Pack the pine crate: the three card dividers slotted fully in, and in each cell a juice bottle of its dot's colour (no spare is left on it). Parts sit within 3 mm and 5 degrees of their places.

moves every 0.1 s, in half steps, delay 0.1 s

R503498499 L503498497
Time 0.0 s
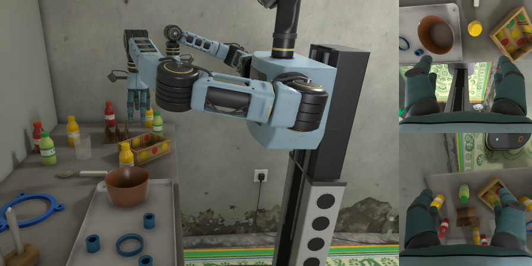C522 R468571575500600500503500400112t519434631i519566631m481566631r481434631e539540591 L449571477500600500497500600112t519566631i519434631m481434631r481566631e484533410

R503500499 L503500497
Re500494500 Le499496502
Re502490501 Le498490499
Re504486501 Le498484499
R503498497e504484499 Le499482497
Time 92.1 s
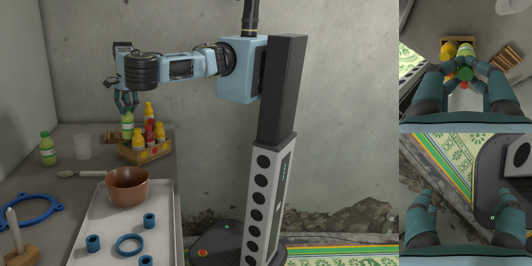C522 R593728591520597486442500418112t519434631i519566631m481566631r481434631e593599598 L427585524500600500424500565000t519506630i519493631m481493631r481507631e456534454

L508520503
L508532503
L504538501
L502554501
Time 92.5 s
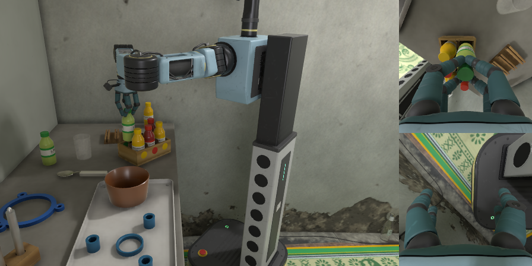C522 R593728591520597486442500418112t519434631i519566631m481566631r481434631e593599598 L428588525500600500424500565000t519506630i519493631m481493631r481507631e456534454

L502568501
L504570501
L504562499
L502542501
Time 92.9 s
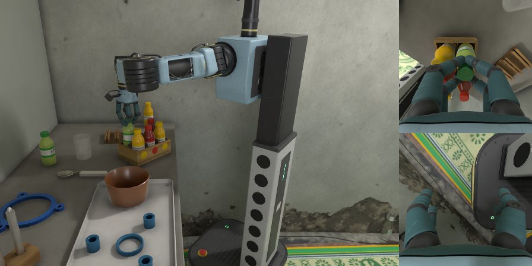C522 R593728591520597486442500418112t519434631i519566631m481566631r481434631e593599598 L428600525500600500424500565000t519506630i519493631m481493631r481507631e456536454

L502524501
L502508501
hold
hold
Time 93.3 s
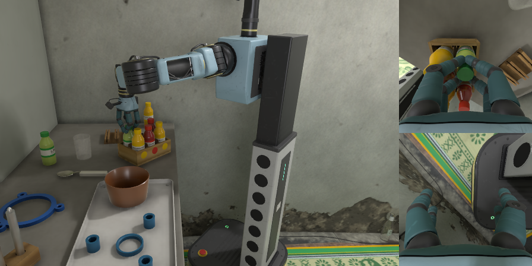C522 R593728591520597486442500418112t519434631i519566631m481566631r481434631e593599598 L428604525500600500424500565000t519506630i519493631m481493631r481507631e456537455

L502500501t499495497i500510495m500510495r500490495
L502500501500498500500t499504499i500500498m500500498r500500498
Lt499514501i500488500m500488500r500512500
Lt499517501i500484501m500483501r500516501
Lt500515501i500483501m500482501r500516501
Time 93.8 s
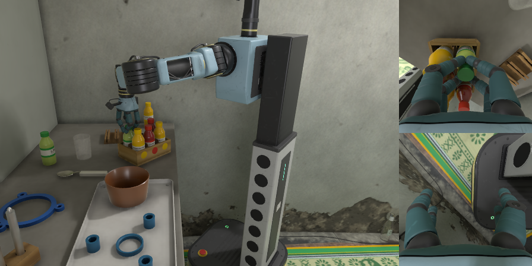C522 R593728591520597486442500418112t519434631i519566631m481566631r481434631e593599598 L428605525500600500424500565003t519510630i519491630m481491630r481509630e456537455

L504494499t500507500i500487500m500487500r500509500
L503478499i500495500m500496500r500503500
L502454501i500499500
L501422504i500502500m500502500
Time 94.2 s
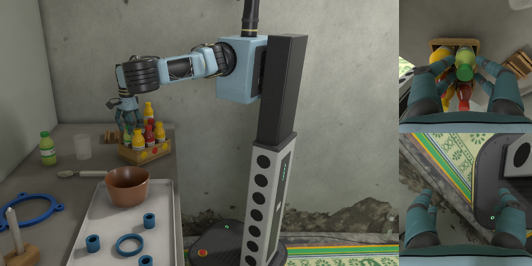C522 R593728591520597486442500418112t519434631i519566631m481566631r481434631e593599598 L428603525500600500424500564034t518524631i519474631m481475631r481524631e456536454

L503400514500496500500
L505404544501490498500
L509424582501480498500e445502563
L510454614501472498500
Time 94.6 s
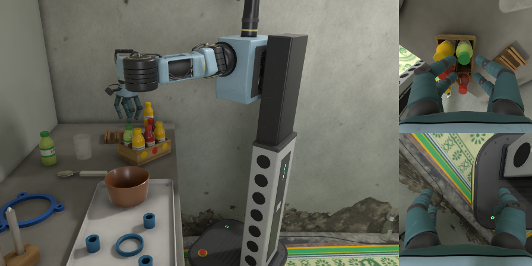C522 R593728591520597486442500418112t519434631i519566631m481566631r481434631e593599598 L428589527500600501422499563032t518524631i519476631m481476631r481524631e455535455

L508476631501466498500
L510494636501464498500
L512502636503464499500
L513510634504464501500
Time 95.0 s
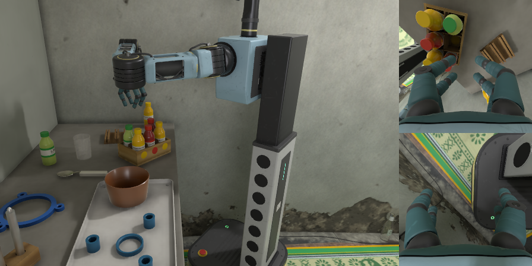C522 R593728591520597486442500418112t519434631i519566631m481566631r481434631e593599598 L429584550502600501411501546032t518524631i519476631m481476631r481524631e441538478

L513514634504464501500
L513520634504462501500
L511522634504462501500
L511524634504462501500
